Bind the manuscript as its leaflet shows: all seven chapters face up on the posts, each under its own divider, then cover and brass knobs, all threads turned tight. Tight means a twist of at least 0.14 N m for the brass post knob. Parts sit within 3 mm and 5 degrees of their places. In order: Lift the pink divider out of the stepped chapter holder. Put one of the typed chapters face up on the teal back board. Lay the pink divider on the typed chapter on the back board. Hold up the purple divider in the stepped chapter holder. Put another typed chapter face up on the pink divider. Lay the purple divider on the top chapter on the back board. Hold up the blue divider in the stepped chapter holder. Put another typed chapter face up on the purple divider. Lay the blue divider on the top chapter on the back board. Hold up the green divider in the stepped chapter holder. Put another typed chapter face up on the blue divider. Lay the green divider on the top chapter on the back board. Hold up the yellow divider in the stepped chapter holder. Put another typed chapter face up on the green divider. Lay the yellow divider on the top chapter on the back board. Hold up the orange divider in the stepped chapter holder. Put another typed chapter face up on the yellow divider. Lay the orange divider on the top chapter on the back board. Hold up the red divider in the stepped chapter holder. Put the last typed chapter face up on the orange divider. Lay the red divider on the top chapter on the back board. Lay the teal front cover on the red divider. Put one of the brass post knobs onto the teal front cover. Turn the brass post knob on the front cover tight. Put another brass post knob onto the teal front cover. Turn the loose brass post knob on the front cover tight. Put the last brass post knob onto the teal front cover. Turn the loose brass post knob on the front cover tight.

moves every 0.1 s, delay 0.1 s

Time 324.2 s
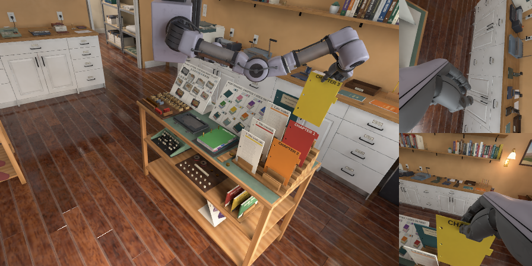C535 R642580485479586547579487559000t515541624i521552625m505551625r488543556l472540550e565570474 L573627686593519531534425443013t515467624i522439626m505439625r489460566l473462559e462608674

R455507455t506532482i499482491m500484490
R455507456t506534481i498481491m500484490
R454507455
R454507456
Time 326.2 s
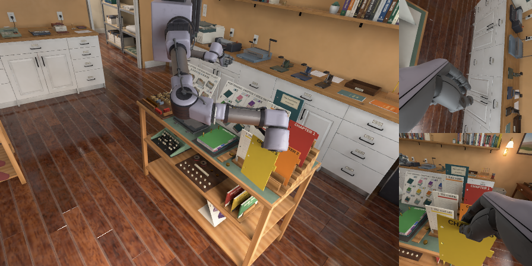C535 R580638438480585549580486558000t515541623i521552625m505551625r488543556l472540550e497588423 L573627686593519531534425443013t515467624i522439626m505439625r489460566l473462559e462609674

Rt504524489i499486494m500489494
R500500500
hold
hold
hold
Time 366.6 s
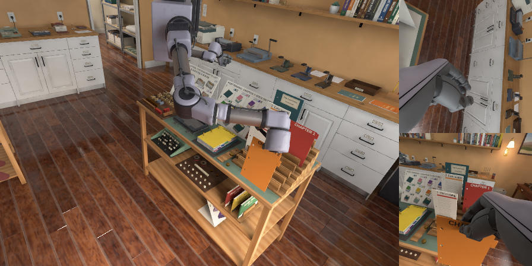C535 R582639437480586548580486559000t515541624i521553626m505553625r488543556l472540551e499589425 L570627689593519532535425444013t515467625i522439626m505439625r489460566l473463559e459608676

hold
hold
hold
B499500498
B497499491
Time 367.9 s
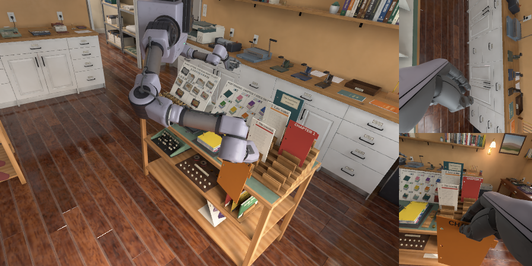C535 R546638417490585551590485542000t515541624i521553626m505553625r488543556l472540551e460588418 L584627663597519514523425438013t515467625i522439626m505439625r489460566l473463559e473608672

B471489422
B471489420
B470489417
B470489416
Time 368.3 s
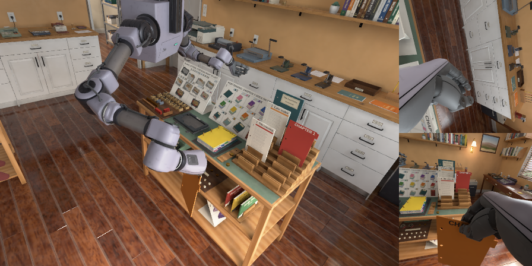C535 R501638400502585552597485521000t515541624i521553626m505553625r488543556l472540551e418588420 L593627631598519492509425434013t515467625i522439626m505439625r489460566l473463559e486608665

B470489417
B470489418
B471489420
B472489424
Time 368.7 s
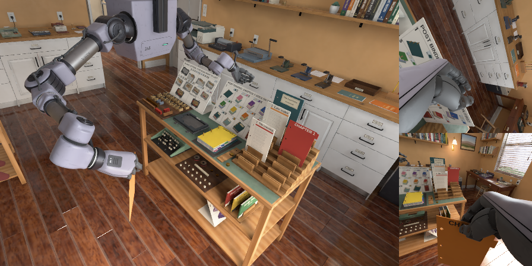C535 R449638394515585550599485496000t515541624i521553626m505553625r488543556l472540551e373588433 L595627596593519468493425434013t515467625i522439626m505439625r489460566l473463559e499608654

B474490429
B476491435
B479492441
Rt505526487i499485493 B482493449
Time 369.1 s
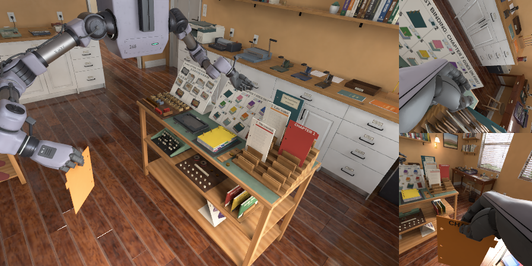C535 R404638399525585546596485476000t515541624i521553626m505553625r488543556l472540551e338588453 L589627565584519449479425437013t515467625i522439626m505439625r489460566l473463559e508608643

B485494458
Rt505525488 B488495467
Rt505524489i499486494 B492496475
B495497485
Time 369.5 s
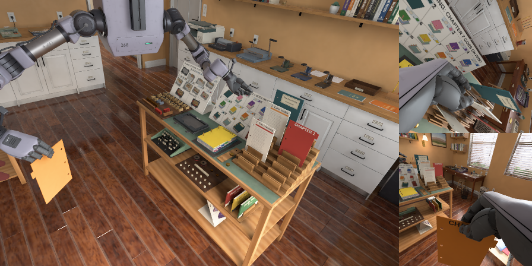C535 R378638406530585542592485464000t515542624i521553625m505553625r488543556l472540551e319588469 L582627548577519439471425440013t515467625i522439626m505439625r489460566l473463559e512608635

hold
hold
hold
hold
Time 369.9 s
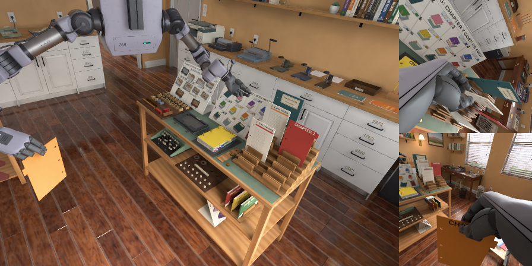C535 R373638408531585541591485461000t515541624i521553625m505553625r488543556l472540551e316588472 L581627544575519437469425441013t515467625i522439626m505439625r489460566l473463559e513608633

hold
L502502504501498496500
L505505508503496490500
L508509513506494483500
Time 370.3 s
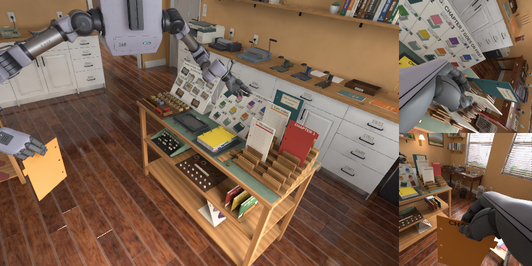C535 R373638408531585542591485461000t515541624i521553626m505553625r488543556l472540551e316588472 L581627545576518438468426440014t515467625i522439626m505439625r489460566l473463559e511609633

L511513515508493478500
L511514513510494478500
L509514507511496481500
L509515501512498484500
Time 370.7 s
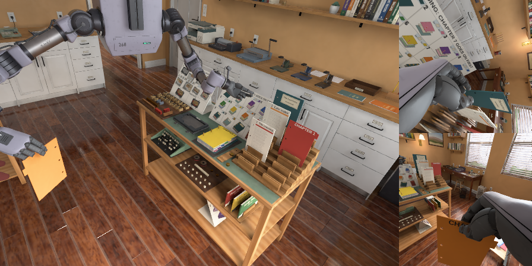C535 R373638408531585541591485461000t515541624i521553626m505553625r488543556l472540551e316588472 L585630550583504445458440432014t515467625i522439626m505439625r489460566l473463559e498621627

L510519496514499485500
L511520491515501487500
L512520486516503490500
L516523478518504491500
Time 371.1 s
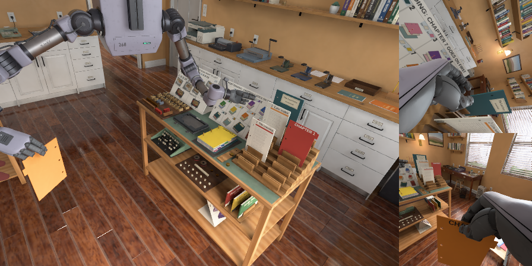C535 R373638408531585541591485461000t515541624i521553626m505553625r488543556l472540551e316588472 L590638549584493446447469421014t515467625i522439626m505439625r489460566l473463559e494627619

L519527472520506492500
L516521475516505495500
L510514484510503498500
L505507492505502499500
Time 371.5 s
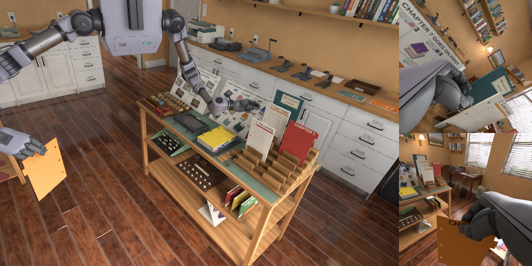C535 R373638408531585541591485461000t515541624i521553626m505553625r488543556l472540551e316588472 L596648538580498440440496420014t515467625i522439626m505439625r489460566l473463559e497631607

hold
hold
hold
L505499496
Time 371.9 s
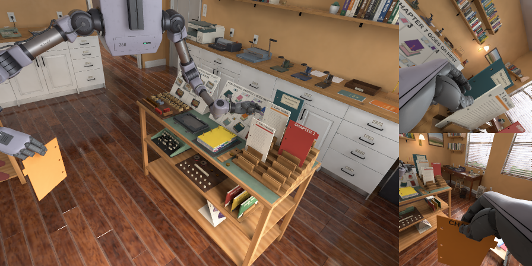C535 R373638408531585542591485461000t515541624i521553626m505553625r488543556l472540551e316588472 L598649536579500438438500421014t515467625i522439626m505439625r489460566l473463559e498631605

L510499490
Rt503524489 L514498486
L515499484
L514499485
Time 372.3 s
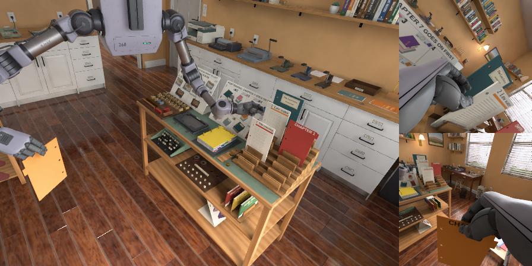C535 R373638408531585541591485461000t515541624i521553626m505553625r488543556l472540551e316588472 L601649533579500438438500421014t515467625i522439626m505439625r489460566l473463559e500632601

L511499488500500501500t500497500i500502500m500501501
L506500494t500494500i499506500m500504501
L502500498m500505500
Lt500494500i499506500m500506500
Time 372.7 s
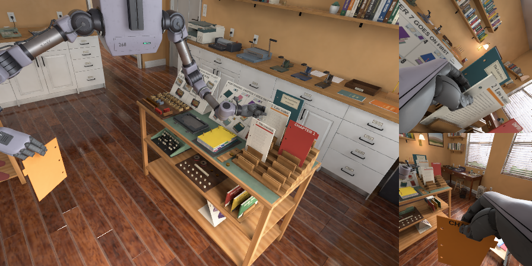C535 R373638408531585541591485461000t515541624i521553625m505553625r488543556l472540551e316588472 L606649528579500438438500421009t515465625i521441626m505440626r489460566l473463559e503632595

Lt500495500i499506500m500506500
Lt500498500i500502500m500506500
Lt501491497i500506498m500503498
Lt503476489i499512494m500508494r500500497l500499498
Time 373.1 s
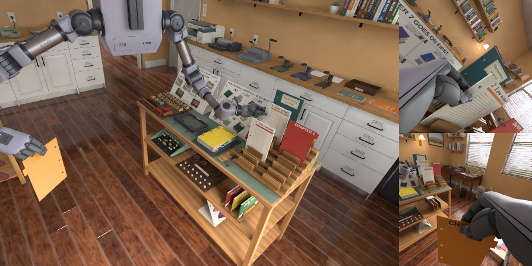C535 R373638408531585542591485461000t515541624i521553625m505553625r488543556l472540551e316588472 L606649528579501438438500421001t515462625i521446627m505446626r489460566l473463559e503632594

Lt505462480i499516491m500513491l500500497
Lt506462479i499519490m500515491r500500497
Li498521489m500517490r500500497l500500498
Li498521490l500500498
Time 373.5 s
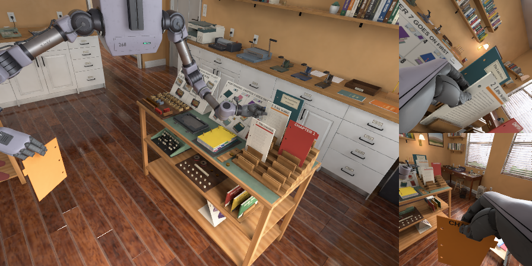C535 R373638408531585542591485461000t515541624i521553625m505553625r488543556l472540551e316588472 L606649528579501438438500421000t514458624i521447626m505446625r489460563l473463557e503632595

Lr500500497l500500498
Lr500499497l500500498
L499500501
L496495504t506465481r500499498l500499498
L492489509
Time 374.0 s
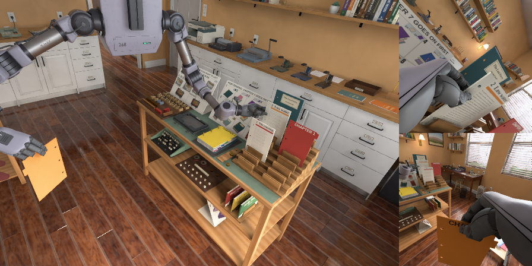C535 R373638408531585542591485461000t515541624i521553625m505553625r488543556l472540551e316588472 L606649528579501438438500421000t514458624i521447626m505446625r488459558l473462554e503632595

L483488518r500499498l500499498
L474491528
L465496538
L459498545r500499499l500499499
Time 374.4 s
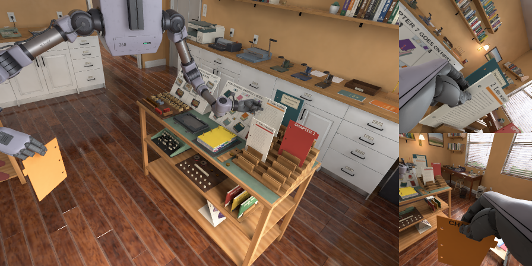C535 R373638408531585542591485461000t515541624i521553625m505553625r488543556l472540551e316588472 L599645535579501438438500421000t514458624i521447626m505446625r488458556l473461552e499631605

L457499546498500500500
L458501543497500502500
L464508532493500507500
L471515519488499512500
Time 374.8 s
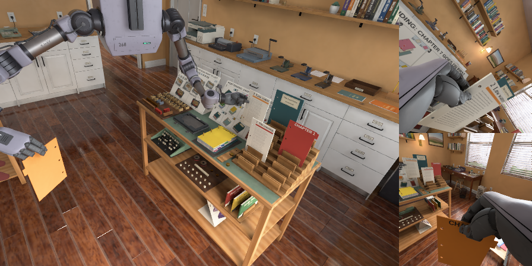C535 R373638408531585542591485461000t515541624i521553625m505553625r488543556l472540551e316588472 L582644554579502438438497421000t514458624i521446626m505447625r488457555l472460551e490623628

L476521508483499517500
L477524504481499520500
L478525503480499521500
L478525503480499521500
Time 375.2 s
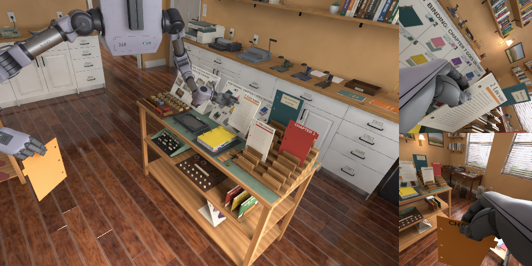C535 R373638408531585541591485461000t515541624i521553625m505553625r488543556l472540551e316588472 L572651559579506438442472423000t514458624i521446626m505447625r488457555l472460551e480621634

L478524503481499521500
L478525504481500521500
L478526504480500522500
L478525504480499522500t507465480i498522489m500516491l500499500
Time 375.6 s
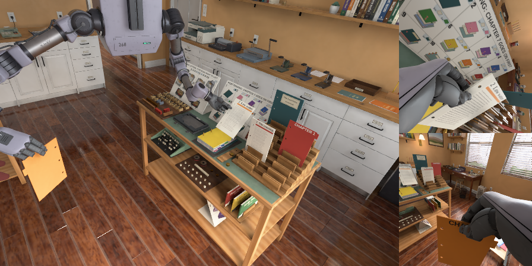C535 R373638408531585542591485461000t515541624i521553625m505553625r488543556l472540551e316588472 L562662561577512437458436436000t514458624i521447626m505447625r488457555l472460551e473618638

L478524504480499522500
L478525504481500522500
L479525504481500521500
L480525504482500520500
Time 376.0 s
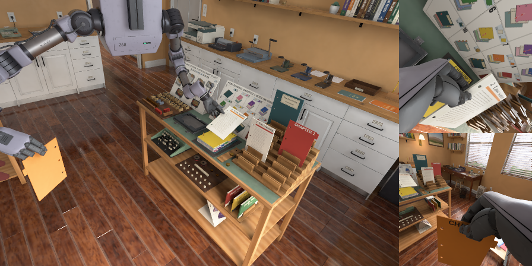C535 R373638408531585542591485461000t515541624i521553625m505553625r488543556l472540551e316588472 L552674563572518433487409461000t515458624i521447626m505447625r488457555l472459551e471613644

L483527504484500518500
L486528503488500514500
L492528502493501508500
L497526500
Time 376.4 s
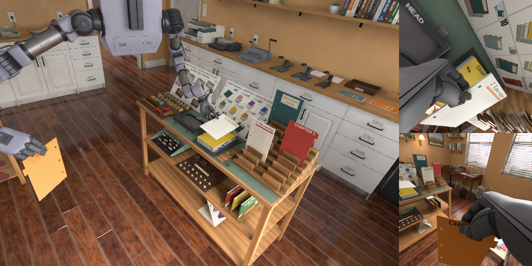C535 R373638408531585542591485461000t515541624i521553625m505553625r488543556l472540551e316588472 L544686564568521429512402483000t515458624i521447626m505447625r488457555l472459551e471611646

Rt505524489i499485493 L500519500
L501511500
hold
L500501501
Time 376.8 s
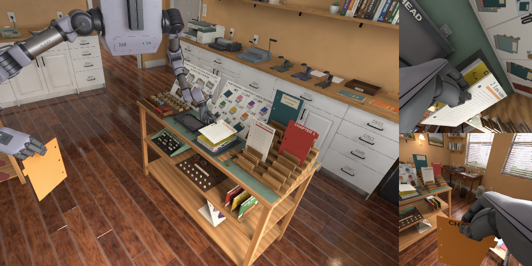C535 R373638408531585541591485461000t515541624i521552625m505552625r488543556l472540551e316588472 L543694564567520428514402485000t515458624i521447626m505447625r488457555l472459551e469615642

hold
hold
hold
L501501500501500502500
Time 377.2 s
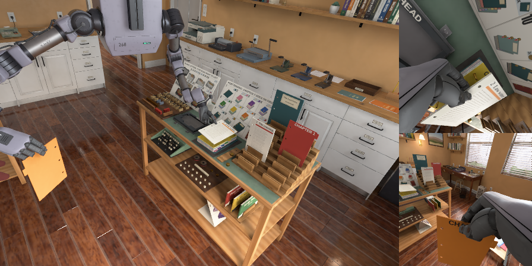C535 R373638408531585542591485461000t515541624i521552625m505552625r488543556l472540551e316588472 L543694564566521428514402485000t515458624i521447626m505447625r488457555l472459551e469615642

L501502500502500503500
L502503500504500503500
L501504500505501504500
L501505500506501506500
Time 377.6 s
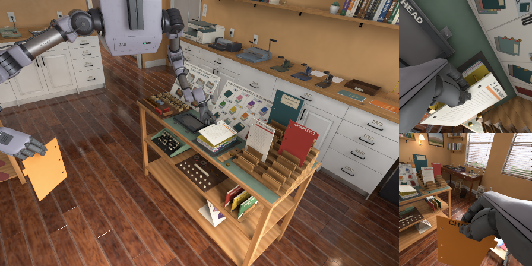C535 R373638408531585542591485461000t515541624i521552625m505552625r488543556l472540551e316588472 L544695564566525429517403482000t515458624i521447626m505447625r488457555l472459551e470615642

L501504499507501507500
L501504499508500509500t508465481m500515492
L501504499509500510500
L501504499511500510500
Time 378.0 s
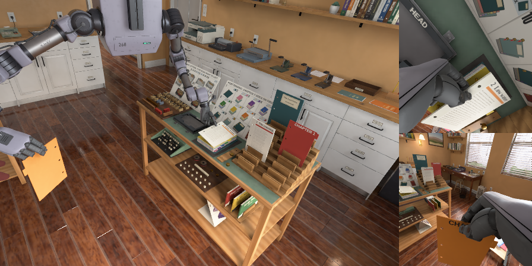C535 R373638408531585542591485461000t515541624i521552625m505552625r488543556l472540551e316588472 L544698564561541432528409471000t515458624i521447626m505446625r488457555l472459551e473616641

L501504498512500511500
L501504499510500510500m500517491
L501503499508500508500
L501502500505500505500i498524488m500518489
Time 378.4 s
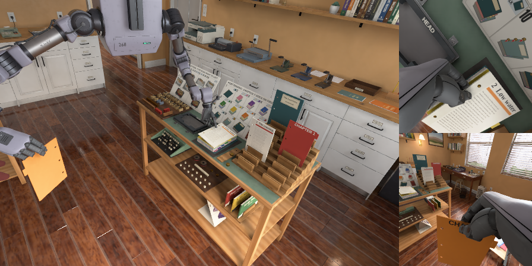C535 R373638408531585542591485461000t515541624i521552625m505552625r488543556l472540551e316588472 L544700564554558439539418458000t515457624i521446626m505445626r488457555l472459551e480618638

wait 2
Lt505476488i499518492m500513492
Lt501493497i500506498m500504498
Lt500501500i500500499m500499500
Li500500499
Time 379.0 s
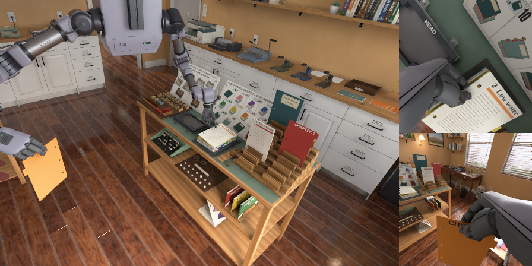C535 R373638408531585542591485461000t515541624i521552625m505552625r488543556l472540551e316588472 L544700564553561440541420456000t515458624i521444626m505445626r488457555l472459551e481619637

Li500500499
Lt500501500m500500499
Lt500503500i500498500m500497499
Lt501507500i500496500m500495499r500501503l500501503
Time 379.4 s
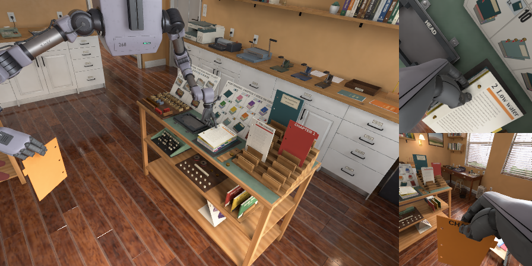C535 R373638408531585542591485461000t515541624i521552625m505552625r488543556l472540551e316588472 L544700564552561441542421455003t515460624i521442626m505443627r488457555l472459551e481619636

Lt501508500m500495499r500501505l500501504
Lt500505500i500499499r500501505l500501504
Lt500501501i500501500m500497500r500501506l500501504
Lr500501505l500501504
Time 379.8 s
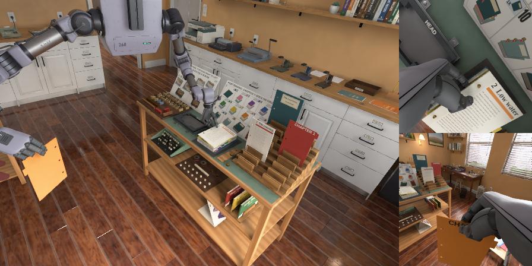C535 R373638408531585542591485461000t515541624i521552625m505552625r488543556l472540551e316588472 L544700564552561441542421455013t515467624i522439625m505440624r488458561l473461555e482619636

R502500501 Lt500499500i500501500r500501504l500501503
R510499504500499499500 L499499500m500498501l500501502
R520498507500498498500 L499498501
R530498511501496497500 L496498505r500500501
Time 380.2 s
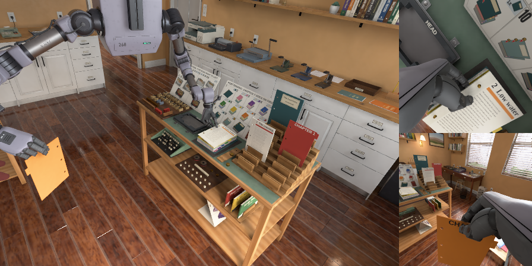C535 R375638409532585542591485462000t515541624i521552625m505552625r488543556l472540551e316588472 L544700564552561441542421455012t515466624i522440626m505439625r489460565l473462559e482619637

R539498514501495496500 L492498509m500501500
R548497518501494495500 L488497512m500502500
R555496520501494494500 L488493511m500502500
R557496521502493494500 L494482507501500499500
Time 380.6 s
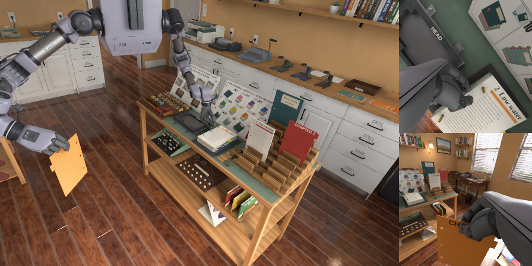C535 R393637415533583545593480469000t515541624i521552625m505552625r488543556l472540551e321596473 L540699568553561441542421455012t515466624i522440625m505439625r489460566l473462559e480616640

R557496521502493494500 L502471499501501495500t500503500i500497500m500498500
R559496521501493494500 L514463488502504482500t500505500i500495500m500495500
R558496521501494494500 L523461478504507470500m500496500
R556496520501494494500 L523461472506509463500
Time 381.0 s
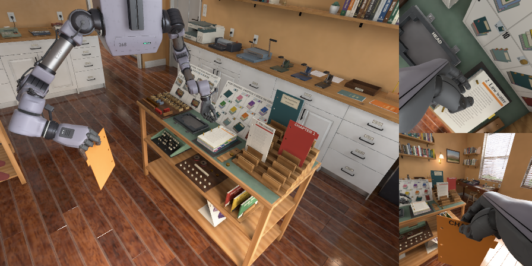C535 R418635424535579551593472478000t515541624i521553625m505552625r488543556l472540551e336611473 L543686566560553440526416452018t515470624i522436625m505436625r489460566l473462559e479612644

R557496520501493493500t503524489 L521462470508509461500
R557496521501493494500m500489494 L514469473507508467500
R558496521502493494500 L507474476506507474500
R558496521502493494500 L503475476507507476500
